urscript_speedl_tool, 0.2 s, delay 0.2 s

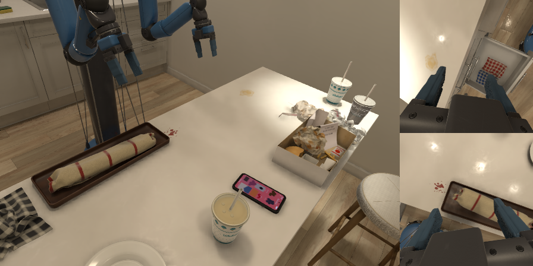R -183 383 736, 43 86 -27, -25 -18 -95, 94. L 77 476 1194, 27 93 -25, -78 37 50, 72. Base. Camera 1560, 6 63 78, 100 -9 0

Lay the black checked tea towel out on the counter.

speedl(in_tool([-0.026, -0.054, 0.048, -0.06, -0.24, 0.61]), a=5) # right
rq_move(0) # right
speedl(in_tool([0.191, -0.024, 0.006, -0.03, -0.01, -0.14]), a=5) # left
rq_move(60) # left
set_base([0.000, 0.000, 0.00])
